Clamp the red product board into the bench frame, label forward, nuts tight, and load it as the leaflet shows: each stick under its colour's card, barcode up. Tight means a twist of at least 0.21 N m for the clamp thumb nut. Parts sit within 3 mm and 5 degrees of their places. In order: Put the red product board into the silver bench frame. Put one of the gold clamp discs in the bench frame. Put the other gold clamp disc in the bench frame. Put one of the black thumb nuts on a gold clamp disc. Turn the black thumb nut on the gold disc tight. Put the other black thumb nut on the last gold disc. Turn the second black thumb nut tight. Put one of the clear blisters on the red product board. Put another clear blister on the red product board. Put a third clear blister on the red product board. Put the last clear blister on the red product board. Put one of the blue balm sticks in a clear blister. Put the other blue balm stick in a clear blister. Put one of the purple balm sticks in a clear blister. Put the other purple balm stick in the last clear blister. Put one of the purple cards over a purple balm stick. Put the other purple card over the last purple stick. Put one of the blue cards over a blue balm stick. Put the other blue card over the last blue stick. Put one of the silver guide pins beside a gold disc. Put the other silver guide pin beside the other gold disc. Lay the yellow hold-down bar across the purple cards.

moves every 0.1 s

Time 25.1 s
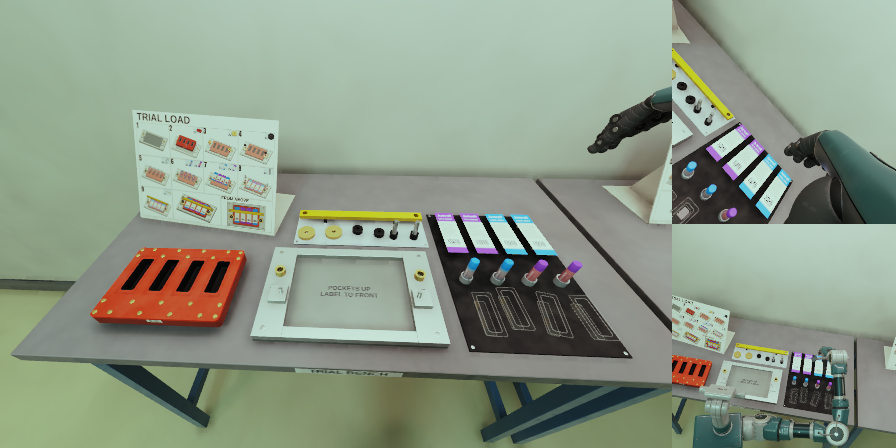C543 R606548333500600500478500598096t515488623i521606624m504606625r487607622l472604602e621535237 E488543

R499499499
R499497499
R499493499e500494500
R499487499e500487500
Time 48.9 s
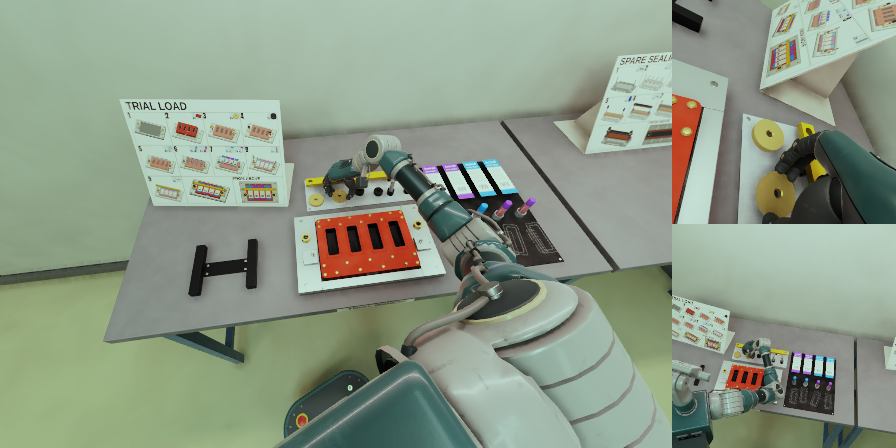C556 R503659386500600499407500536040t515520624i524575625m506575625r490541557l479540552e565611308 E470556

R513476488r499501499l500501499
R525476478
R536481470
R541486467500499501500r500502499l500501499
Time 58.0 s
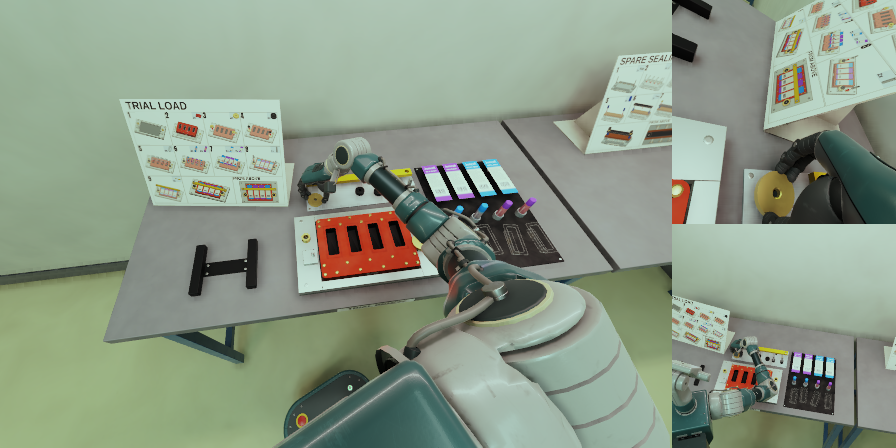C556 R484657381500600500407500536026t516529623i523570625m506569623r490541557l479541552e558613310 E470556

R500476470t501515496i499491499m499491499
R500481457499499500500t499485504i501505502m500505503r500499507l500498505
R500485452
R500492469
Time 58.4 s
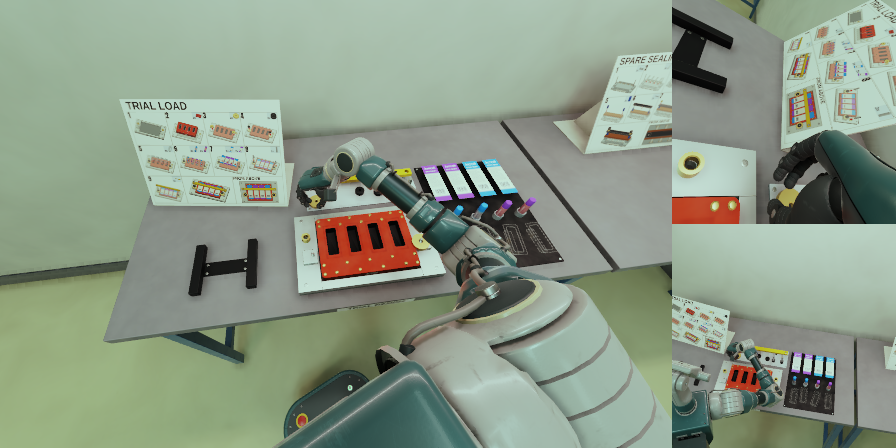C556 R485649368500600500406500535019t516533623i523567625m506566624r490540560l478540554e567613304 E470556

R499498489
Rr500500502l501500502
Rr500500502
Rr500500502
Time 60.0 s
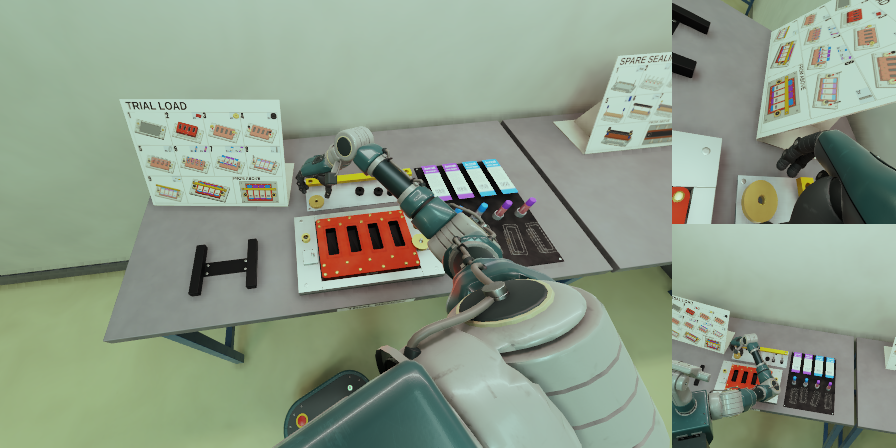C556 R485650381500600500407500536055t515512625i524581626m506582625r490540566l479539559e560611311 E470556

R499515498
R500518498
R500516498
R500513498
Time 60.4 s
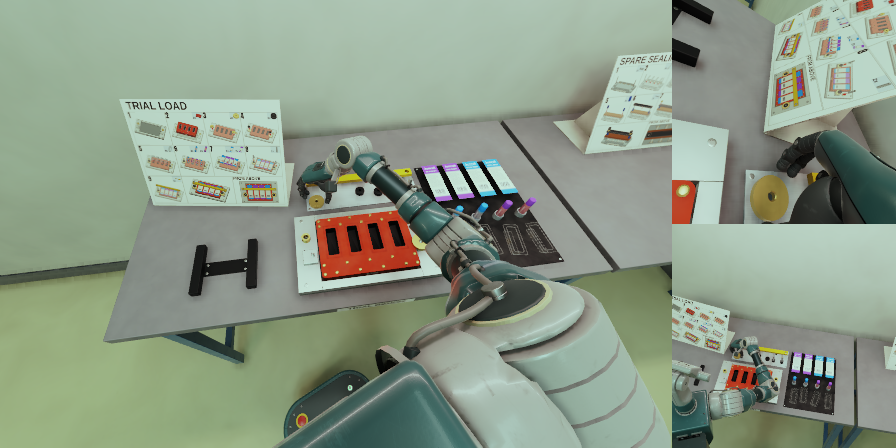C556 R485657381500600500407500536055t515512625i524581626m506582625r490540566l479539559e558613310 E470556

R500510498
R500505498
hold
Rt500504500i500497500m500497500
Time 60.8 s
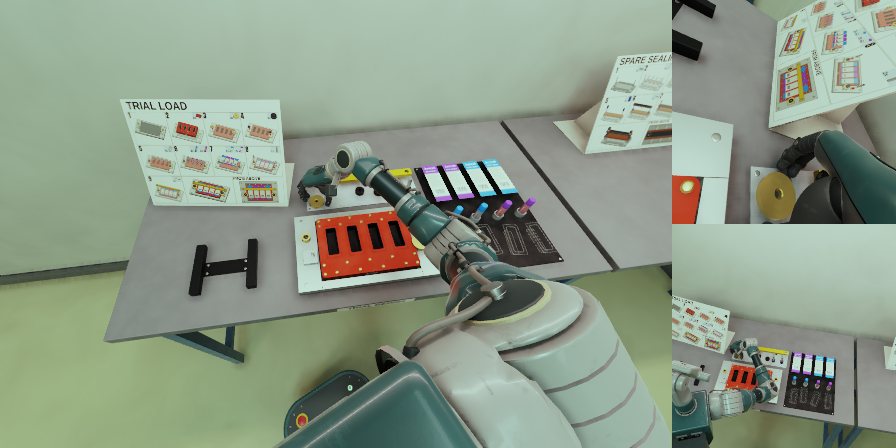C556 R485660381500600500407500536055t515511625i524581626m506582625r490540566l479539559e558613309 E470556

Rt500506500i500492500m500492500
Rt500511500i500490500m500490500
Rt500506500i500498500m500499500
Rt501509498i500498499m500499499r500500498l500500498
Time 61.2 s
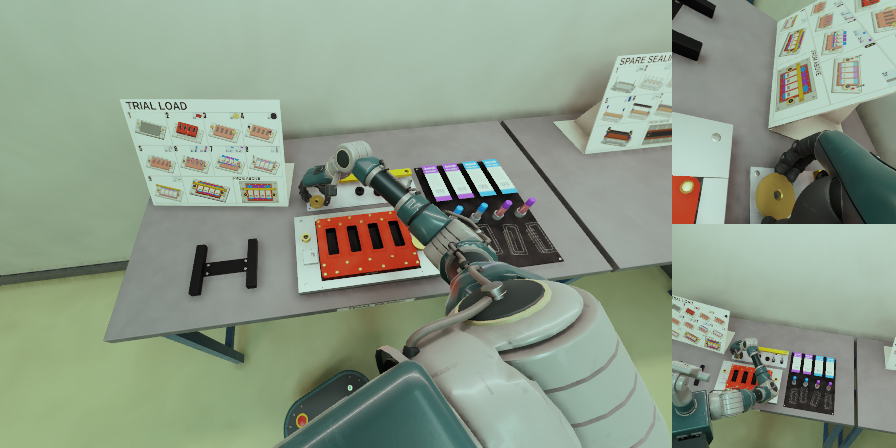C556 R485660381500600500407500536044t515517625i524575626m506576625r490540566l479539559e558613309 E470556

Rt501512498i499495499m500496499r500500497
Rt501512498i499493499m500494499l501500497
Rt500511498i499492499m500494499r500500497
Rt501513498i499492499m500494499r500500497l501501498
Rt501515498i499492499m500493499l500501498
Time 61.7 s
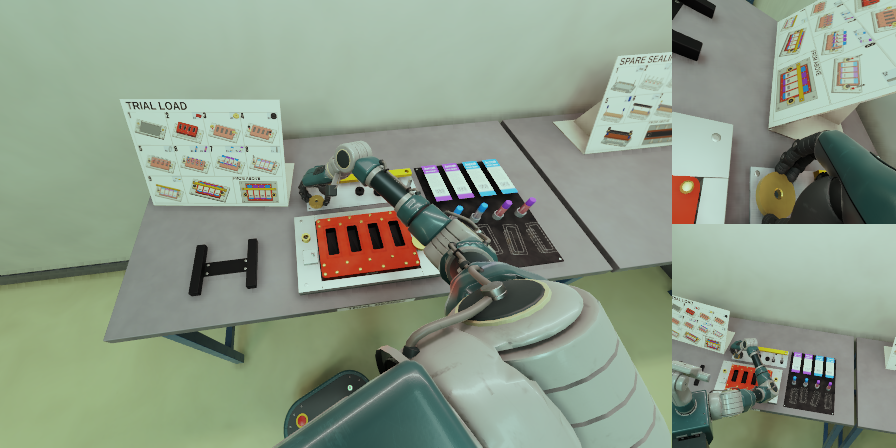C556 R485660381500600500407500536041t515519624i524575625m506574625r490540562l479539556e558613309 E470556

R500498499
R500494498t501517497i499490499m500492498r500501498l500501498
R500484494t501518496i499490498r500501498
R499474487t501515497i499491498m500493498r500501497l500501498
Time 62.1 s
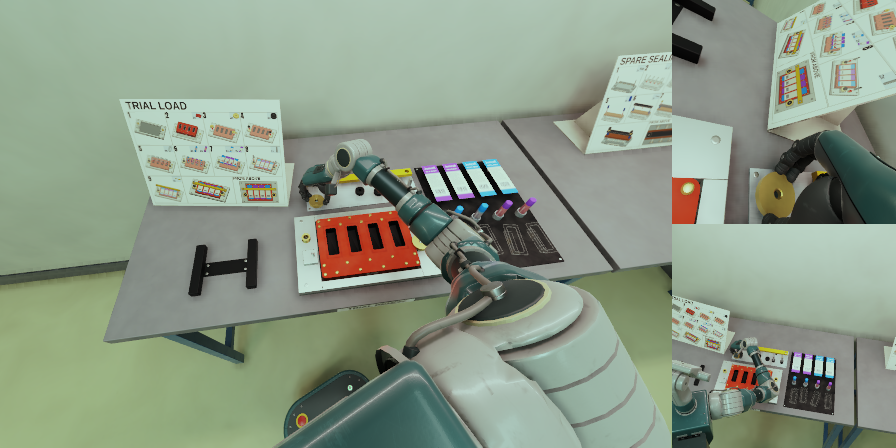C556 R485657379500600500407500536040t515519625i524575626m506574625r490541559l479541554e559613309 E470556

R499472474l500501498
R500477460500499500500t501518496i499490498m500492497r499501498
R500483451t501520495m500491497
R499487450499499500500t502522495i499488498m499490497r499501499l500500499
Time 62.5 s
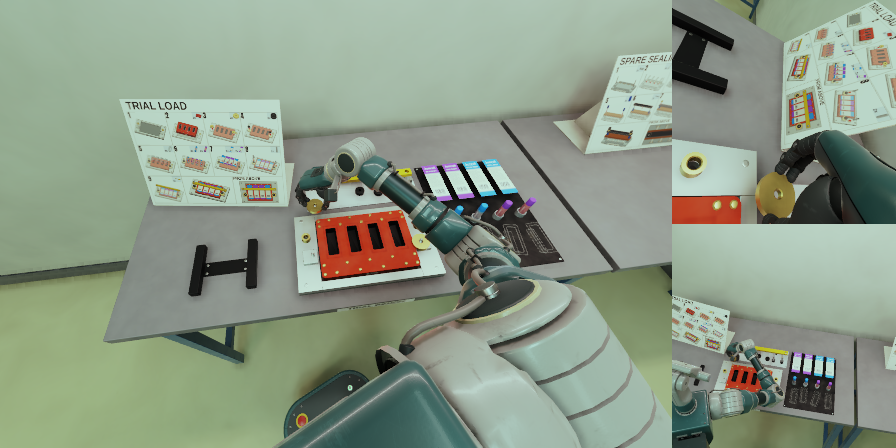C556 R485648364500600501406500535040t515519624i524574625m507574625r490542557l478542552e569613304 E470556

R499491450499499500500r500501499
R499493449
R499494448500499500500m500490497r500501499
R499496450e515504479
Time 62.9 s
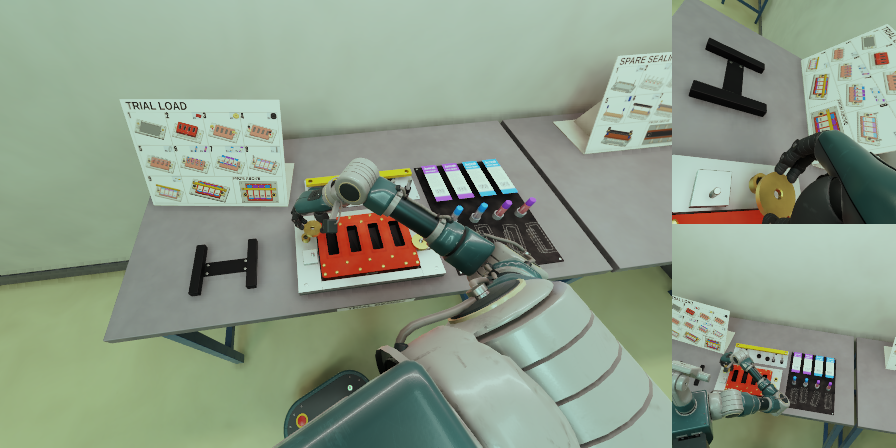C556 R485644343500600501406500534040t515519624i524574625m506574625r490543556l478542551e577614296 E470556

R500499458499499500500e511504481
R499502468499499500500
R499502482
hold
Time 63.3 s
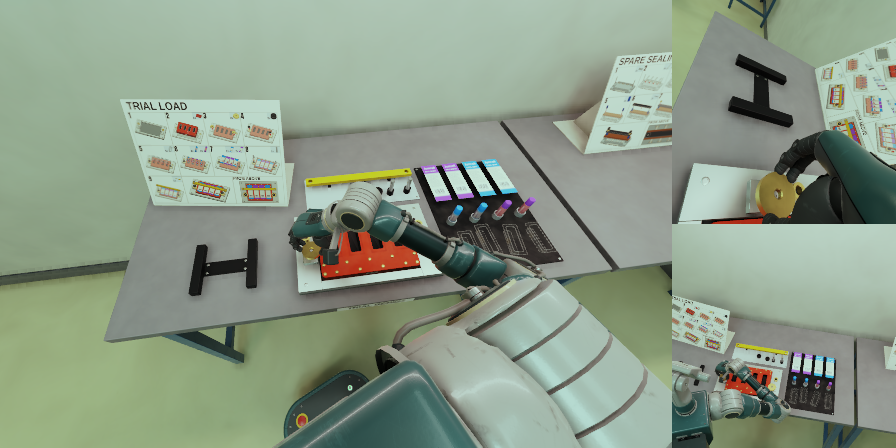C556 R485645329500600500406500533040t515519624i524574625m506574625r490543556l478542551e580615290 E470556

hold
hold
R501506501
R502512503
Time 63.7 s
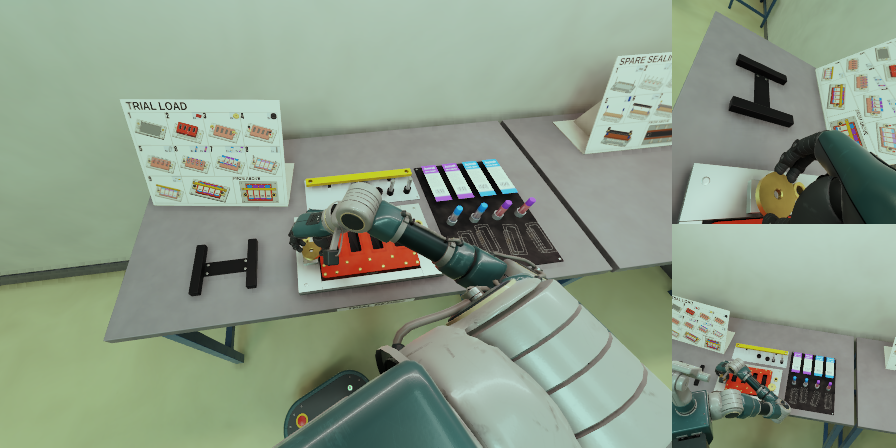C556 R485646330500600500406500533040t515519624i524574625m506574625r490543556l478542551e581615289 E470556

R501513501
R500511499
R499509499
R499509499t501517497i499491498m500493498
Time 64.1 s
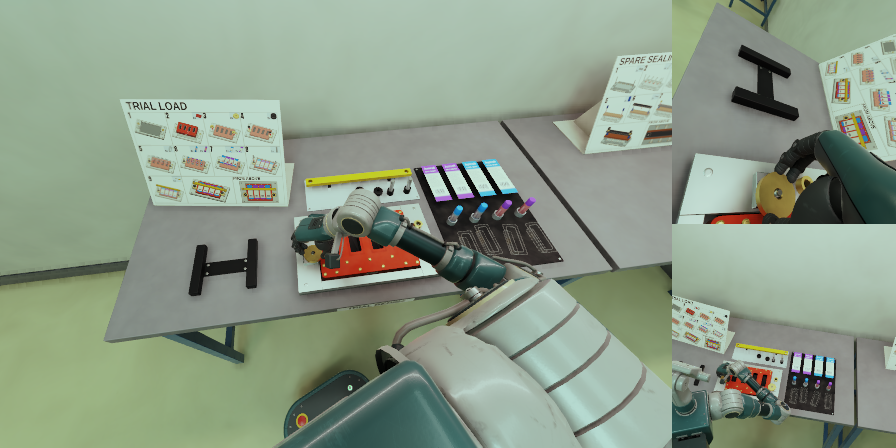C556 R485651331500600500406500533040t515519624i524574625m506574625r490543556l478542551e581616288 E470556

Rt500506499i500497499m500497499
R500501498t500499500i500501500m500501500
Rt500499500i500501500m500501500
Rt500498500i500502500m500502500
Rt500498500i500502500m500502500
Rt500494500i500505500m500506500r500499501l500499501
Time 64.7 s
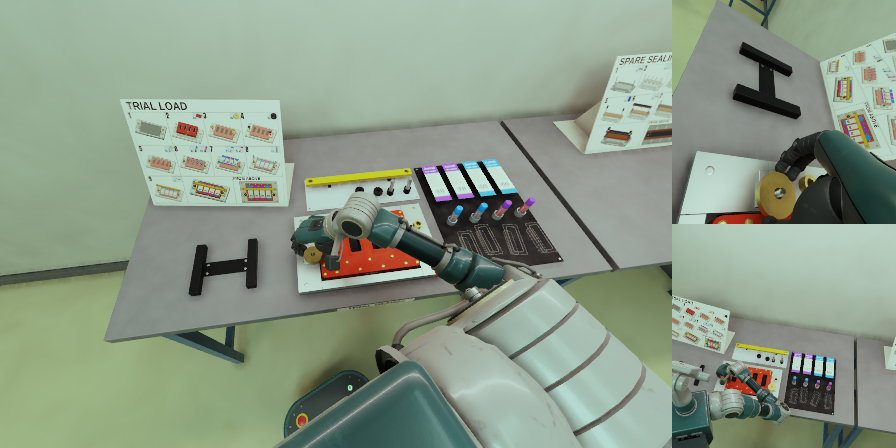C556 R485653331500600500406500533045t514517624i524577625m506577625r490543556l478542551e581616287 E470556

Rt501493500r500499502
Rr500498506l501498505
Rt501496500m500502500r500499504l501499504
Rt500501500l501498504
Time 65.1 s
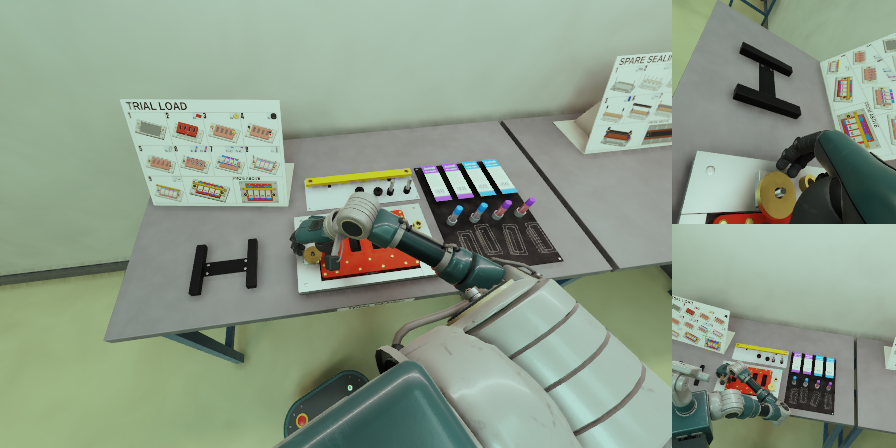C556 R485653330500600500406500533056t515510624i524581625m506581625r490541561l479540555e581616287 E470556

Rm500502501r500498503l500500504
Rr500498503l500500504
Rr500499503
hold
Rr500501501
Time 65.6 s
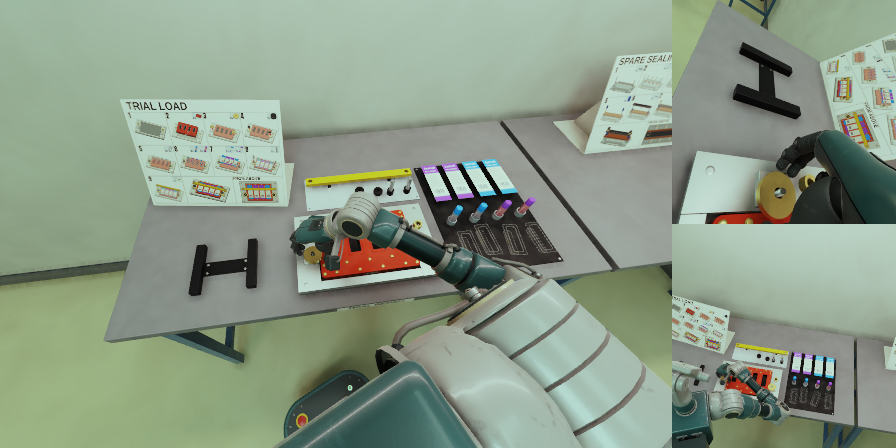C556 R485653331500600500406500533055t515512624i524581625m506582625r490539564l478539559e581616287 E470556

R499496499m501501500r500501501
R499491499r500501501
R500486499m500499500
R501484502500499500500t500503500i499497500m500497500r500500501
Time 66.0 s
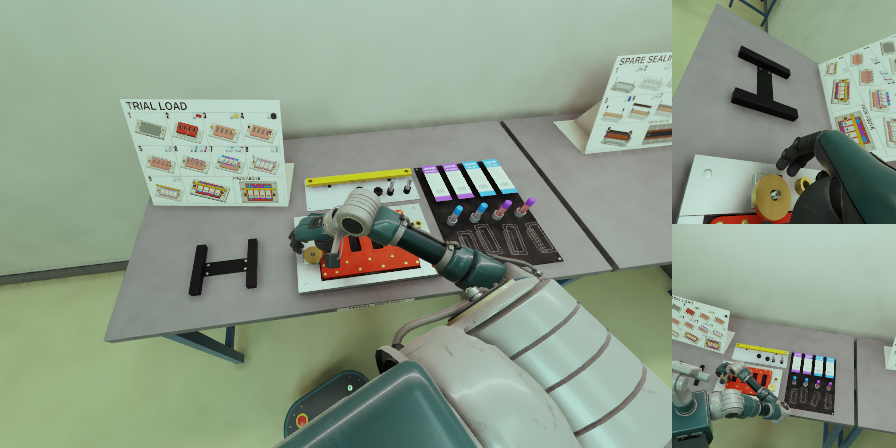C556 R485650330500600500406500533055t515512624i524581625m507583625r490540566l478539560e581615288 E470556

R507488513500497500500t500505500i499495500m499495500
R515493526500496500500t500505500i500495500m500495500
R521498537500495500500t500504500i500495500m500495500e508485513
R523500541500494500500t500504500m500496500e505487514
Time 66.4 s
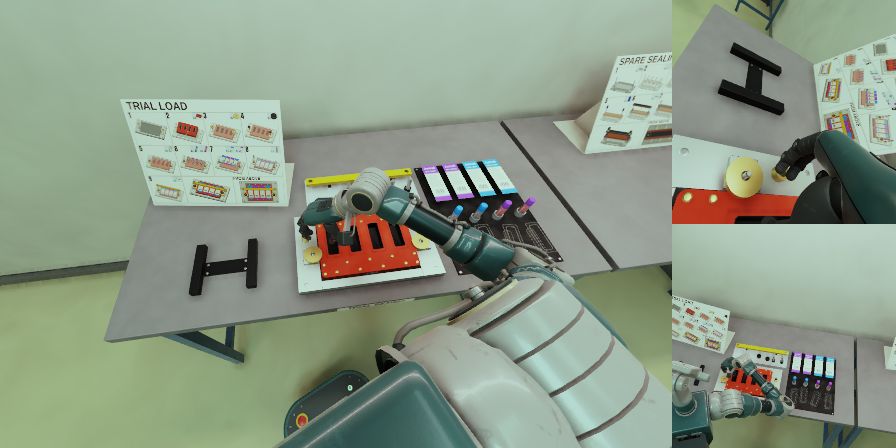C556 R491646341500600500404500527044t515517624i524576625m506577626r490540566l478539560e583610294 E470556

R523501542501493500500t500505499m500497499r500500499e502488514
R523502542501494500500t500501500m500498500r499500500
R524502542500494500500t500504500i500497500m500497500r500500499
R524502541500494500500t499499500i501500500m500500501r500500501
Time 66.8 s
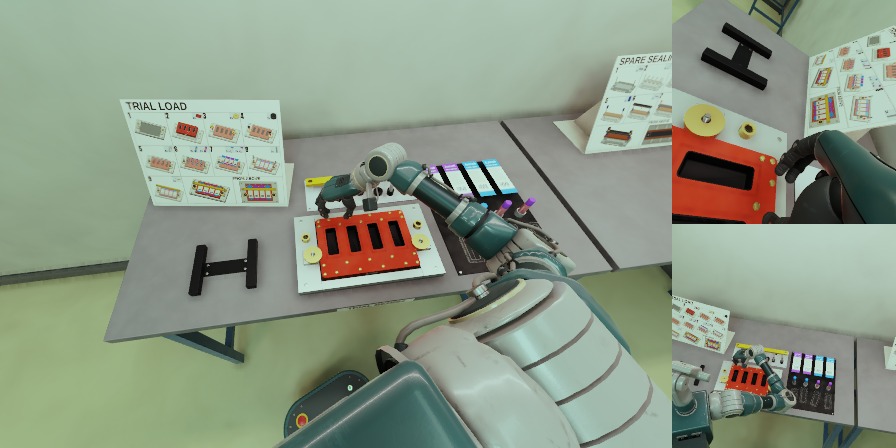C556 R502647360500600500402500518038t515520624i524573625m506573625r490540566l478539560e582606300 E470556

R524503541501494500500i500501500m500501500
R523503541501494500500
R523502541500494499500
R523502540500494499500
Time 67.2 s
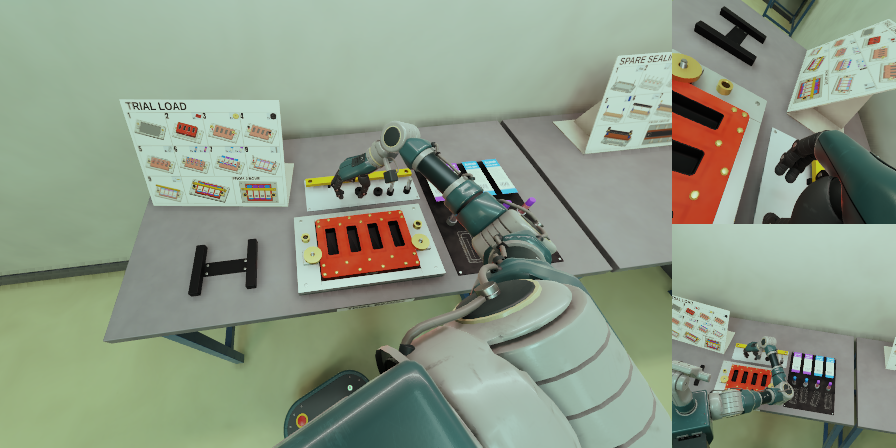C556 R512649379500600500400500509039t515520624i524574625m506574625r490540567l478539560e576603309 E470556

R519502534501494499500
R514501525501495500500
R508499513
hold
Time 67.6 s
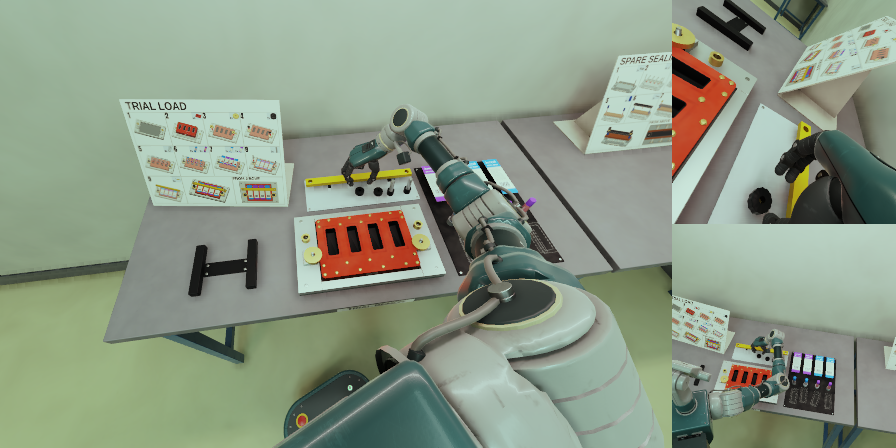C556 R519649390499600500400499502040t515520624i524574625m506574625r490540567l478539560e569600316 E470556

hold
hold
R500507497
R500515496
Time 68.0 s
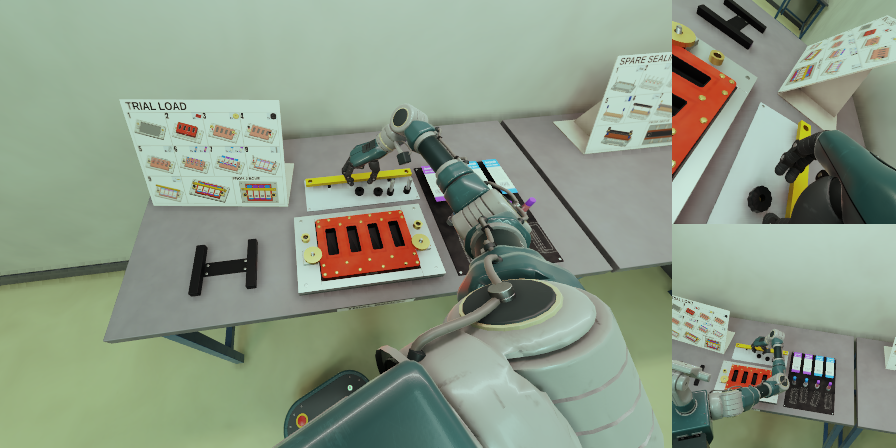C556 R519650390500600500400500502040t515520624i524574625m506574625r490540567l478539560e568600316 E470556

R500517496
R500515497
R500512497
R500509498
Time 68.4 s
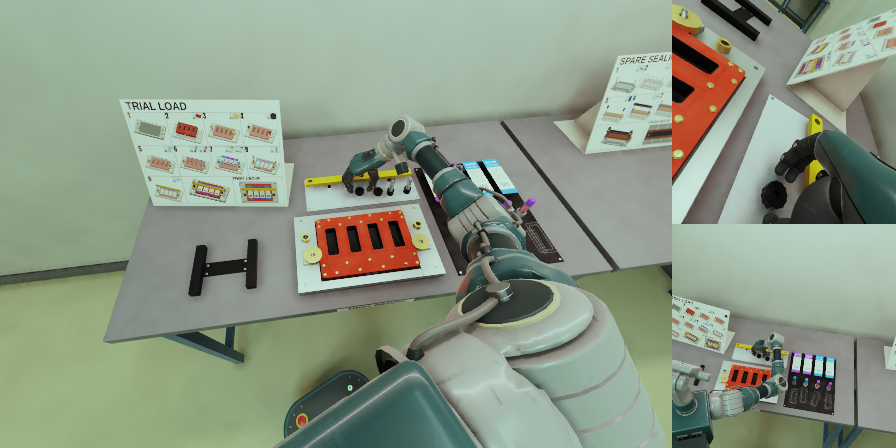C556 R519657390500600500400500502040t515520624i524574625m506574625r490540567l478539560e567602315 E470556

R500505498
hold
hold
Rt500502500i500497500m500497500
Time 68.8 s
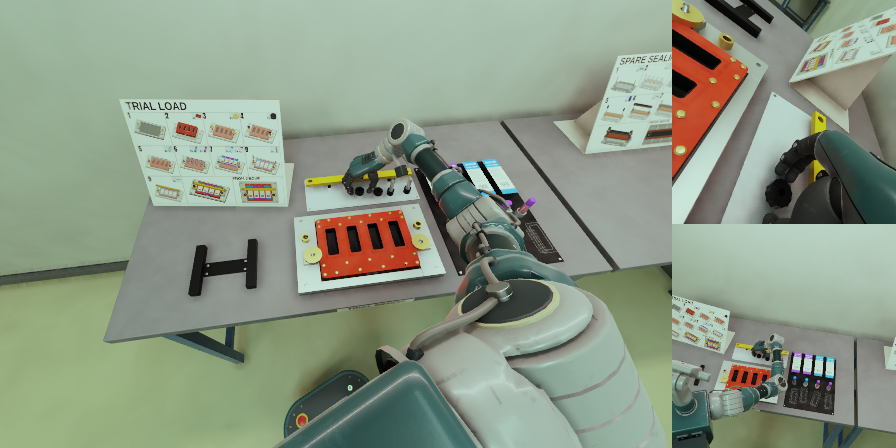C556 R519659390500600500400500502040t515520624i524574625m506574625r490540567l478539560e567603315 E470556

Rt500508500i500492500m500491500
Rt500511500i500488500m500488500
Rt500510500i500489500m500492500
Rt500502501i500497500m500499500
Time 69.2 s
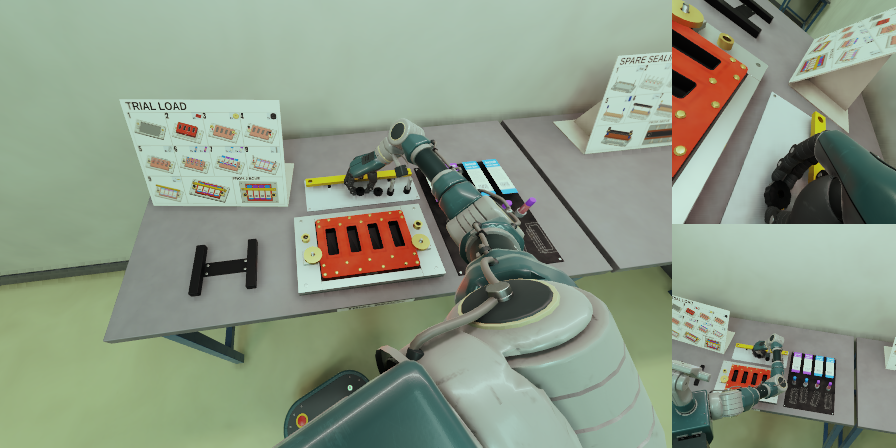C556 R519659390500600500400500502024t515526625i524565626m506565626r490540567l478539560e567603315 E470556

Rt501506498i499497498m500497498r500500499l501500499
Rt502515495i499494497m499493496r500500497l501500497
Rt503521493i498491497m499490496
Rr500500497
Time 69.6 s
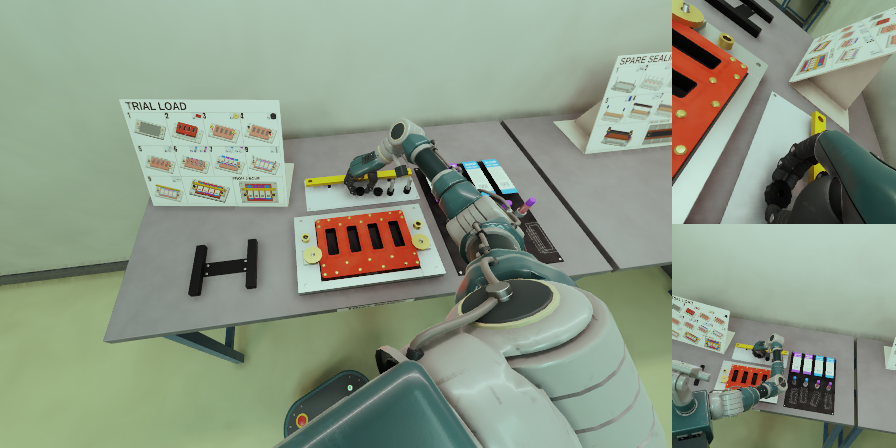C556 R519659390500600500400500502022t516528624i523565625m506564625r490540564l479539557e567603315 E470556

Rt501520494i499489497m500490496r500500497l501500498
Rr500500497l501500498
Ri499489497r500500497l500500498
Rr500500497l500500498
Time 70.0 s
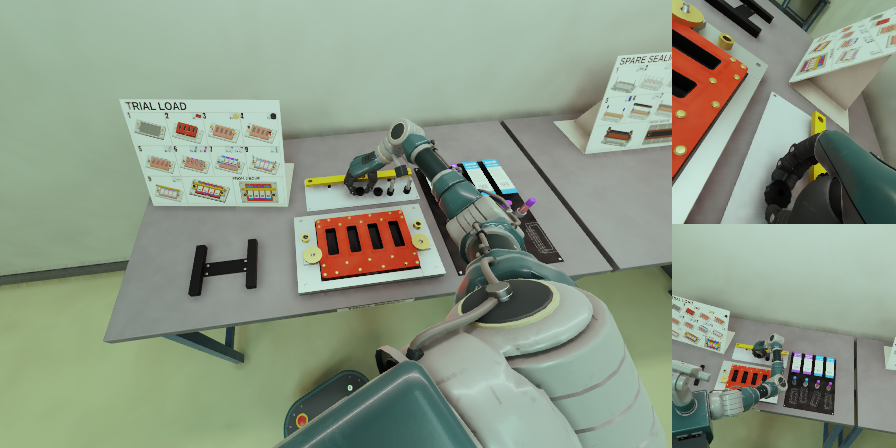C556 R519659390500600500400500502022t515528624i524564625m506564625r490540560l479539555e567603315 E470556

hold
R499496499r500501497l500501498
R499492497
R495485491500497500500
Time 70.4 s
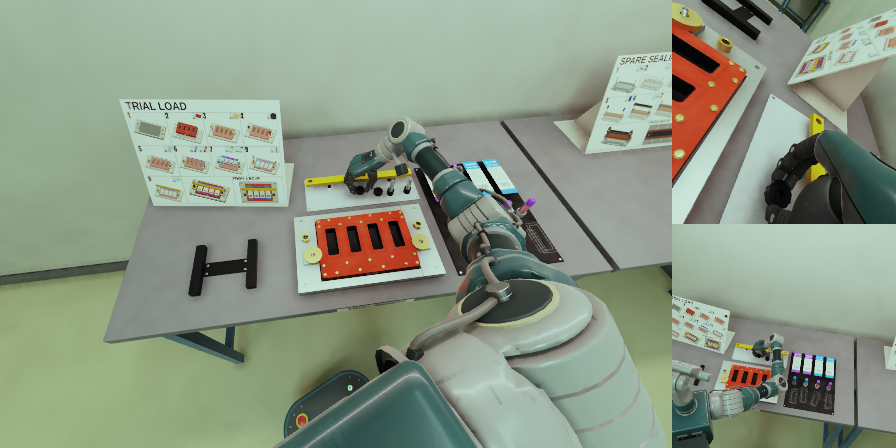C556 R519657389500600500400500501022t515528624i524564625m506564625r490540557l479540552e567602315 E470556

R490480482500494500500r500501499l500501499
R483480470500491500500
R478484459500489500500
R475487454500487500500m500490497r499501499l500501499
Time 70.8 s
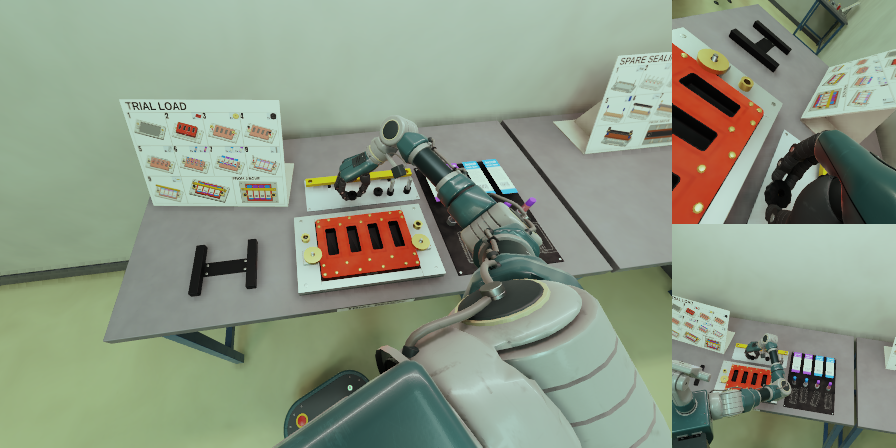C556 R511649375500600501401500487022t515528624i524564625m506564625r490541557l478541551e573603311 E470556

R474488454500487500500
R473490454499487500500
R473492453499487500500
R474492453499487500500
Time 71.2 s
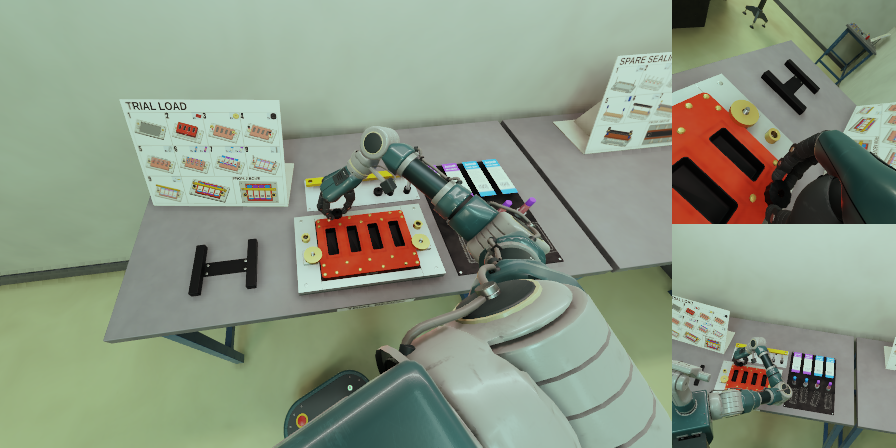C556 R499645355501600501405501467022t515528624i524564625m506564626r490542556l478542551e576605307 E470556

R474492453499487500500
R473493453500487501500
R474495454500487501500
R478498461499489500500
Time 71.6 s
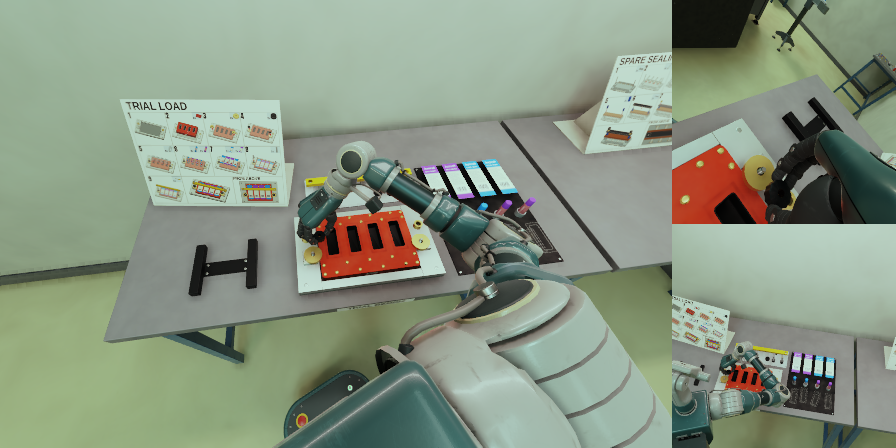C556 R488643336500600501414500450022t515528624i524564625m506564626r490542556l478542551e574608306 E470556

R483500470499491500500
R491501483
R497500494500498500500
hold
